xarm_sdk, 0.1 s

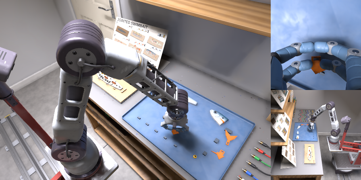R 706 -219 54, 19 11 -97, 50 -87 0, 0, tips 18 -8 130, 18 4 131, -18 14 131, -18 -14 131. Base. Camera 290 -466 806, 44 54 -72, 70 -71 -9
arm.set_servo_cartesian([706.0, -219.4, 54.3, -180.0, -13.0, 30.0])
arm.set_gripper_position(0)
arm.move_thumb(18.4, -8.1, 130.4)
arm.move_index(18.4, 4.3, 130.8)
arm.move_middle(-18.4, 14.4, 130.5)
arm.move_ring(-18.4, -14.1, 130.5)
base.move(0.0, 0.0, 0.0)

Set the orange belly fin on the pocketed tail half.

arm.set_servo_cartesian([710.0, -167.3, 67.3, -180.0, -13.0, 26.5])
arm.move_thumb(18.4, -6.2, 129.2)
arm.move_index(18.4, 0.8, 129.1)
arm.move_middle(-18.4, 11.0, 129.1)
arm.move_ring(-18.4, -11.2, 129.1)
